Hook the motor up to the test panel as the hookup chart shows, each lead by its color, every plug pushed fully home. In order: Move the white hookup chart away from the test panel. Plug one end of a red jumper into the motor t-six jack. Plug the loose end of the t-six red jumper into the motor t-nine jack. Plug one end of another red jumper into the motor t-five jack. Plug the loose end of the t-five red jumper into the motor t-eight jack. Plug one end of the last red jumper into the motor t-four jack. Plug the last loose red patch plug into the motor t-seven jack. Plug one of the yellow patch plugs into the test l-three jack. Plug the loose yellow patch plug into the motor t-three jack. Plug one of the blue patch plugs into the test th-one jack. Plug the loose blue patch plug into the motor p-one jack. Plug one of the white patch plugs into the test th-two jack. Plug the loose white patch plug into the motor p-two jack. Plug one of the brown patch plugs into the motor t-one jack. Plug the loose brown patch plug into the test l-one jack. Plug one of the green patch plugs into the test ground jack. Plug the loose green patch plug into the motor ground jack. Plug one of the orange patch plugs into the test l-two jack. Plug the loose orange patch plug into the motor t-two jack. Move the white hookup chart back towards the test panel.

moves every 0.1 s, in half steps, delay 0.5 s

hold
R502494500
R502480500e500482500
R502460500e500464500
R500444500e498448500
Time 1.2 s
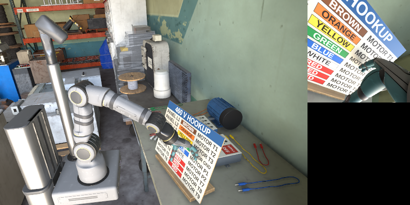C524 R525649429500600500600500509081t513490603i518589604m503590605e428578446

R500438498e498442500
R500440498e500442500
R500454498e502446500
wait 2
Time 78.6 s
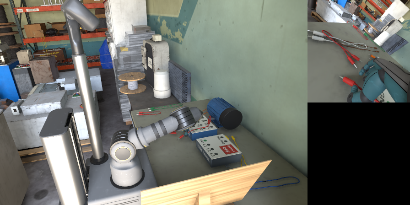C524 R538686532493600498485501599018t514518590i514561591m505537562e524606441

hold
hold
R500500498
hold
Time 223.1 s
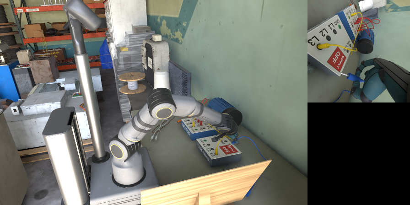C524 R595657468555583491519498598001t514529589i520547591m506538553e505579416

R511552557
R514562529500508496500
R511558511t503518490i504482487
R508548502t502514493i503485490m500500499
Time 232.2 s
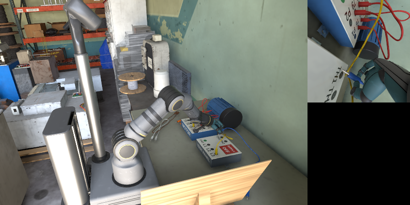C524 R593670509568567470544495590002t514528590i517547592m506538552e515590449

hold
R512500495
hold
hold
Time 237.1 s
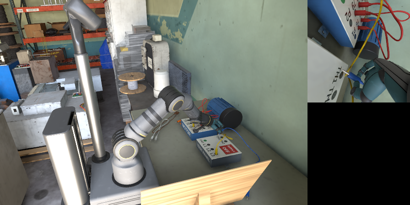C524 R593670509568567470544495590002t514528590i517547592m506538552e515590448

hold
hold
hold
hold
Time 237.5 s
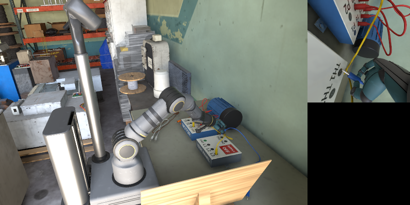C524 R596671508568567470544495590002t514528590i517547592m506538552e516591448

R494500496
R488500497
R488500495
R490500497
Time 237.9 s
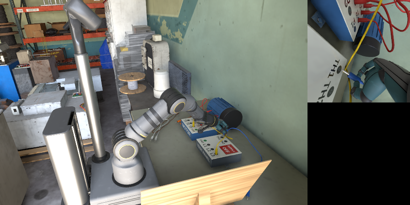C524 R598671508568567470544495590002t514528590i517547592m506538552e517592448

hold
hold
hold
hold
R500502498
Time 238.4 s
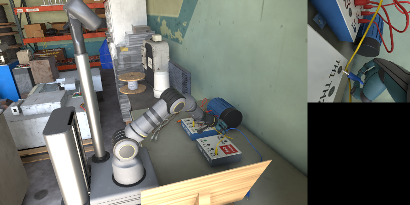C524 R597671508568567470544495590002t514528590i517547592m506538552e516591448

R498506498
R498508498
R498508500
R500508500
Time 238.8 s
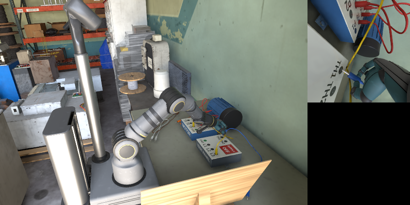C524 R597671508568567470544495590002t514528590i517547592m506538552e516591448

R500506500
R496504500
R490502503
R486500505
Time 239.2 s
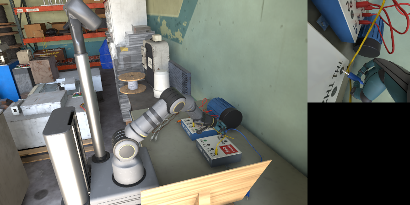C524 R596672508568567470544495590002t514528590i517547592m506538552e517591448

R482500505
R482500505
R482500507
hold
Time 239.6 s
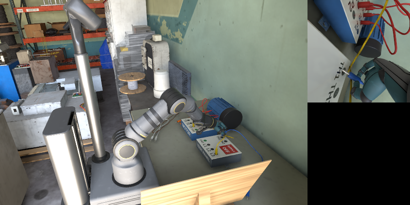C524 R596673508568567470544495590002t514528590i517547592m506538552e517592448

R492500502
hold
hold
hold
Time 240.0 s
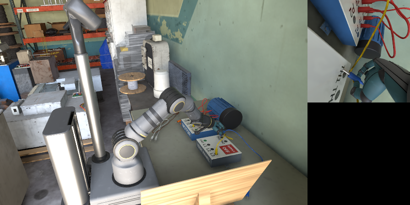C524 R593673509568567470544495590002t514528590i517547592m506538552e516591449

hold
R500494498
R500490498e500498494
R500484498
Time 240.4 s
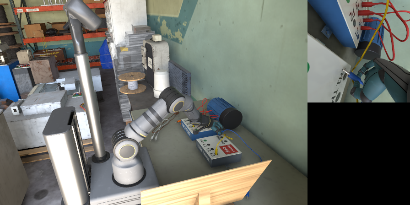C524 R592673510568567470544495590002t514528590i517547592m506538552e516591449

R502482498
hold
hold
hold
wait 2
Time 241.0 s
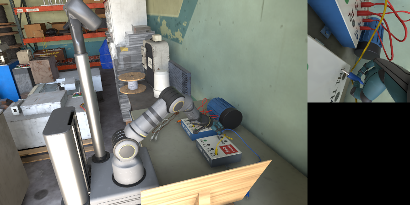C524 R592672509568567470544495590002t514528590i517547592m506538552e515590448

hold
R508500498
R516502495
R524504495
R526504493
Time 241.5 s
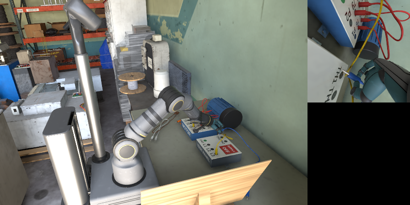C524 R592671509568567470544495590002t514528590i517547592m506538552e515590448

R528504492
R526504493
R520502495
hold
hold
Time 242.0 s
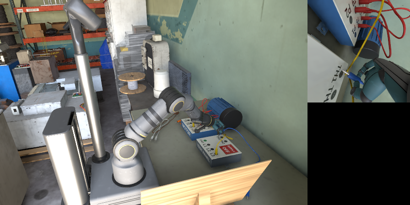C524 R595671509568567470544495590002t514528590i517547592m506538552e516591448

hold
hold
R500502498
R500504498
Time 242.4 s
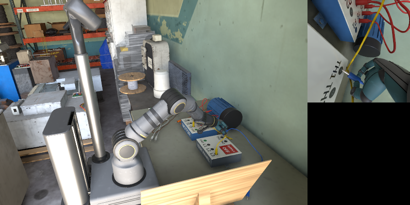C524 R598672508568567470544495590002t514528590i517547592m506538552e517593448

R500506498
R500506498
R500506498
R500506498
R496502500
R492498500
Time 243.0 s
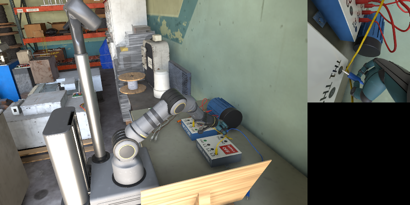C524 R598672508568567470544495590002t514528590i517547592m506538552e517593448

R488496501
R484496501
R482496503t502513494i502487492
R482498503t502515492i502485490
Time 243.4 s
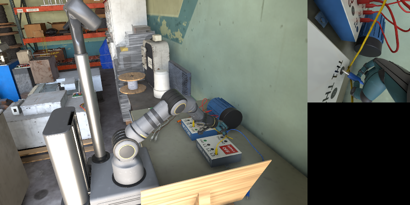C524 R598673508568567470544495590002t514528590i517547592m506538552e518593448

R480500503t503517490i503483488
R482502503t504519489i505481487
R480504503t504521487i505480485
R480504503t504522486i505479484
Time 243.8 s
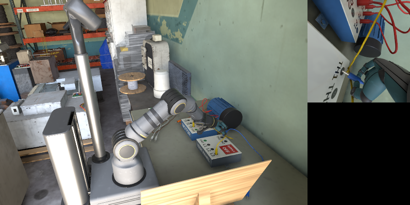C524 R597672508568567470544495590002t514528590i516547592m506538552e517592448

R482506503t505522486
hold
hold
hold
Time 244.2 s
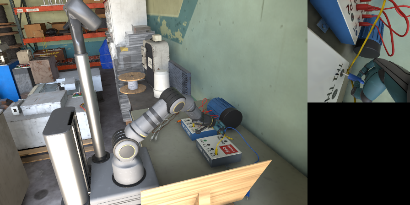C524 R595672509569566470544494589001t513529590i515547592m506538552e516591449

R498502500
hold
hold
hold
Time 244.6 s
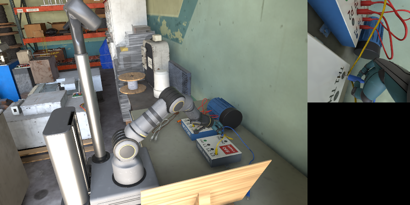C524 R593672509569566470544494590001t513529590i515547592m506538552e516591449

R498504498
R498510498
R498518498
R498524498
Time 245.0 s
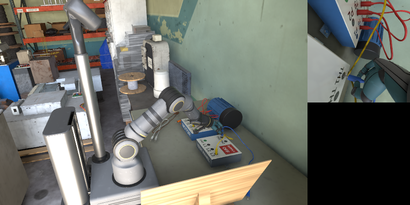C524 R593672509569566470544494590001t513529590i515547592m506538552e516591449

R498530498
R498530498e516520497
R496532498
R498534496
R498532496
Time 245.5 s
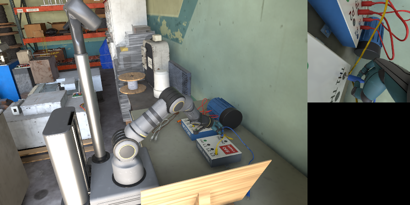C524 R592674509569566470544494589001t513529590i515547592m506538552e516592449

R498528496
R498524498
R500516498
R500508500
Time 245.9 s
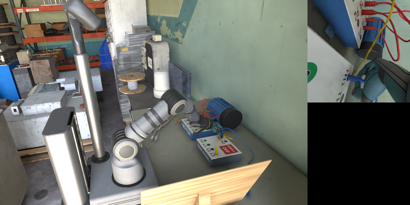C524 R592676509569566470544494589001t512530590i515547592m506538552e518594449

R500506500
hold
hold
hold
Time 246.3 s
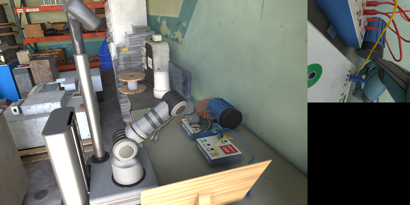C524 R592677509569566471544493589000t510530589i515548592m506538552e518594449

R500504500t505516490i504483488
R500500500t501506498i501493497
Rt500499500i500500501
R500500498t500499500i500501500
Rt500499500i500502500
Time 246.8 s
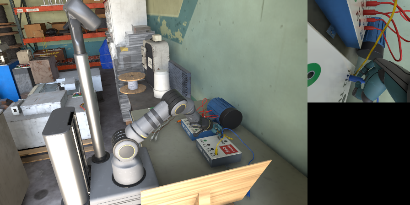C524 R592676509569567470544494590001t511530589i515548592m506538552e518594449

Rt501498499i500502499
R496498500t501495500i499507499m500499502
R490492503t502488500i499513498m500499505
R478478509t502490502i499511499m500498506
R469460512t502495501i499506500m500499506
R463438512500504502500i500501500m500500505
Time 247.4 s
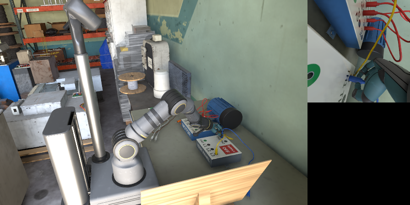C524 R592676510568567470544495590005t510527590i515550593m506538552e518593449

R462420506502508504500t501501500i500499500
R469400492505518510500m499500502e445440487
R481386475507528514500e443438479
R493382446511542519500m500500501
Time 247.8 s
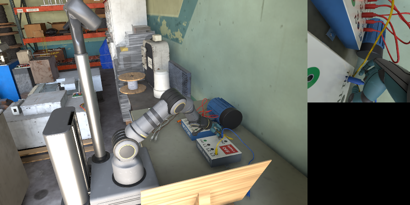C524 R590674511568567470544495590020t513517591i514562591m506536558e516591449

R503388418515550523500
R510414385520556527500
R514440361522560527500
R517466341525562525500
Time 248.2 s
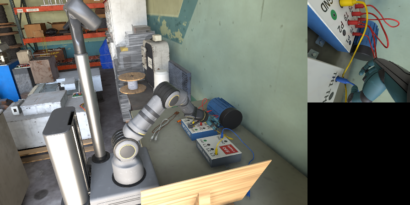C524 R585661510564569467550495586018t513518591i514561591m505536562e509583448

R518482327525562523500
R518492319527562521500
R520494317529562518500
R518498317531564516500
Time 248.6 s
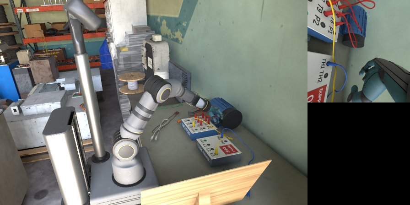C524 R585647496545579459572495569018t514518591i514561591m506537562e501575442

R518502317533564514500
R516516323533564510500
R517532331535564508500
R514562349534566504500
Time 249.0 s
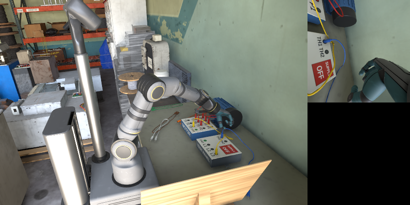C524 R587645470522589460590497543018t514518591i514561591m506537562e495571434

R513592367534566502500
R510620389534564498500
R507638407532560496500
R504640428528552494500
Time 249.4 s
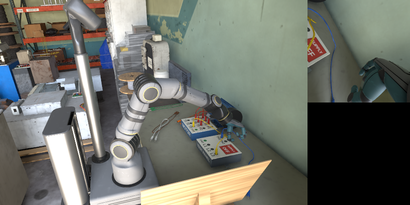C524 R589647444505596472599498510018t514518591i514561591m506537562e493570428

R501634446522542495500
R500614466514528495500
R499592480
R499566490
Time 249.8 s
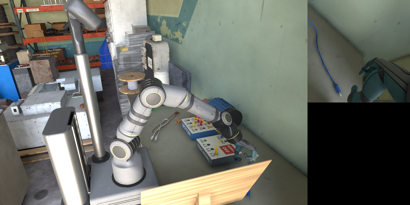C524 R590662426498599490597499476018t514518591i514561591m506537562e500574424

R500544496
R500526498
hold
hold
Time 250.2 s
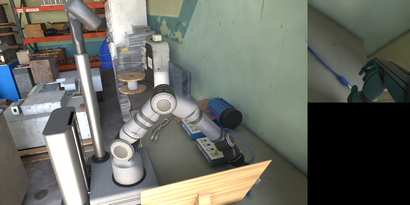C524 R590681419499600499591500459018t514518591i514561591m506537562e509580425

hold
hold
hold
R510508503
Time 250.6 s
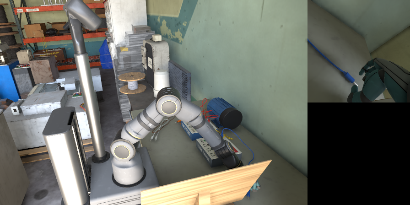C524 R590687419500600500591500458018t514518591i514561591m506537562e512583426

R518518507500498500500
R525532511500496500500
R527540511500494500500
R518540507
R510534503
R504522502
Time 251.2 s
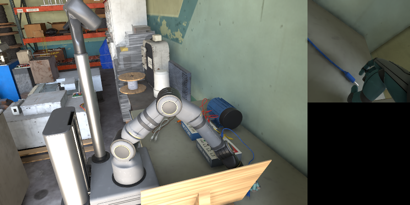C524 R590687419500600500591500458018t514518591i514561591m506537562e512583426

hold
hold
hold
hold
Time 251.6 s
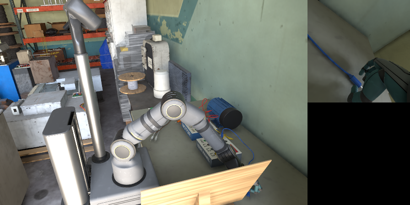C524 R594693420499600500592500460018t514518591i514561591m506537562e517588427

Rt501503500i500498501
Rt501505500i501496501
hold
Ri500495501
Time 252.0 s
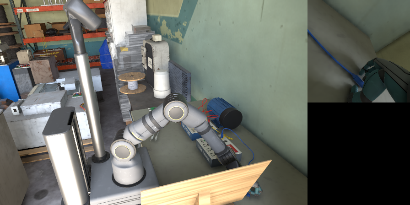C524 R594695420500600500592500461018t513518591i514561591m506537562e518589427

Rt500502500i500495500
Ri500495500
Rt500502500i500495500
Rt500503500i500496501
Rt500503500i500496501
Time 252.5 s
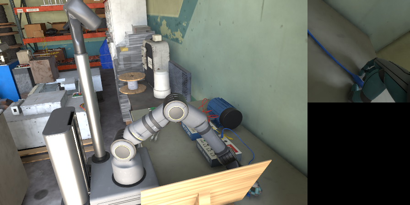C524 R595695420500600500592500461012t514522591i515557591m506537562e518589427

Rt500503500i500496501
Rt500503500i500495500
Rt500500499i500499499
Rt501503498i501496498m500500499
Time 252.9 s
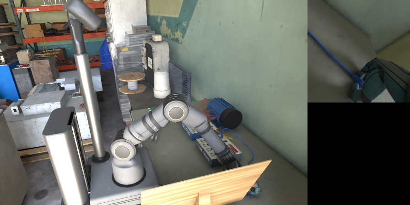C524 R594695421500600500592500461007t514524591i515552591m506537562e518589427

Rt501507496i501494496m500500497
Rt501508496i501493496
Rt501509496i502492496m500500497
Rm500500497
